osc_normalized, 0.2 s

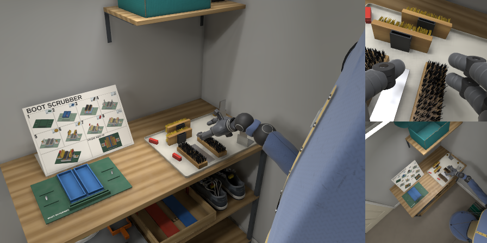R 683 -561 104, 79 -26 -56, -20 -97 17, 58, tips 0 -41 177, 15 39 178, -15 39 178. Base. Camera 83 538 901, 48 -71 -52, -83 -56 1

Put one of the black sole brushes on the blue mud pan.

[-0.100, -0.074, -0.048, -0.009, 0.016, -0.045, 0.24, 0.000, 0.000, 0.000, 0.000, 0.000, 0.000, 0.000, 0.000, 0.000, 0.000, 0.000, 0.000]
